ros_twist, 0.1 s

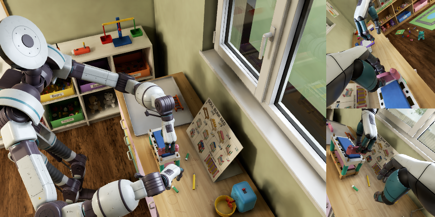R 777 -335 274, 8 13 -99, 56 81 15, 40, tips 22 28 153, 33 88 154, 9 88 154. L 744 -110 244, -2 0 -100, -36 93 1, 5, tips 21 -43 153, 34 -68 155, 10 -70 154. Base. Camera 843 -1105 1564, -8 70 -71, 100 6 -5

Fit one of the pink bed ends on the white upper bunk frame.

right_twist: {linear: {x: 0.000, y: 0.000, z: 0.000}, angular: {x: 0.00, y: 0.00, z: 0.00}}
right_gripper: {position: 0.040}
right_thumb: {thumb_x: 0.000, thumb_y: 0.000, thumb_z: 0.000}
right_index: {index_x: 0.000, index_y: 0.000, index_z: 0.000}
right_middle: {middle_x: 0.000, middle_y: 0.000, middle_z: 0.000}
left_twist: {linear: {x: 0.004, y: -0.032, z: -0.014}, angular: {x: 0.00, y: 0.00, z: 0.00}}
left_gripper: {position: 0.000}
left_thumb: {thumb_x: 0.000, thumb_y: 0.000, thumb_z: 0.000}
left_index: {index_x: 0.000, index_y: 0.000, index_z: 0.000}
left_middle: {middle_x: 0.000, middle_y: 0.000, middle_z: 0.000}
cmd_vel: {linear: {x: 0.000, y: 0.000}, angular: {z: 0.00}}
